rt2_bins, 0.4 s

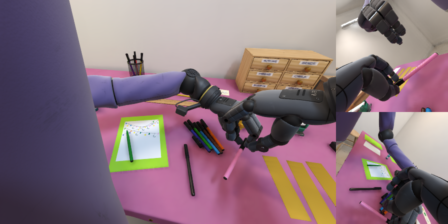R 411 140 881, -5 19 -98, -24 95 20, 21, tips 17 22 105, 26 59 107, 7 59 107. L 482 163 811, 16 -54 -83, -22 80 -56, 6, tips 16 -28 105, 26 -50 106, 7 -50 106. Camera 205 74 1068, 44 67 -60, 83 -55 0

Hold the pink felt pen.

0 128 123 85 131 120 128 189 128 128 128 128 128 128 128 128 128 128 128 128 128 128 128 255 128 128 128 128 128 128 128 128 128
